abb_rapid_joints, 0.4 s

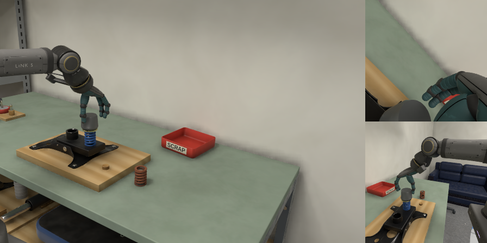R joints 102 -52 87 96 60 53 -14, 544 125 152, 0 0 -100, 99 -12 0, 62, tips 13 0 104, 18 75 105, 3 75 106. Torso joints 493. Base. Camera -194 -507 493, 86 38 -34, 43 -90 7
MoveAbsJ [101.6,-52.2,87.2,95.8,60.4,52.6,-14.0], vmax, fine, tool0;
g_MoveTo 62.2;
Set_thumb [13.0,0.3,103.9];
Set_index [17.6,74.9,105.3];
Set_middle [3.1,75.3,105.7];
Set_torso [493.5];
Set_base [0.0,0.0,0.0];

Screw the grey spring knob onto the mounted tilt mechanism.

MoveAbsJ [106.9,-52.1,92.8,88.0,63.5,53.6,-19.5], vmax, fine, tool0;
g_MoveTo 47.5;
Set_thumb [15.5,5.6,105.0];
Set_index [17.7,74.7,105.3];
Set_middle [3.1,75.1,105.7];
Set_base [0.0,-0.1,0.0];
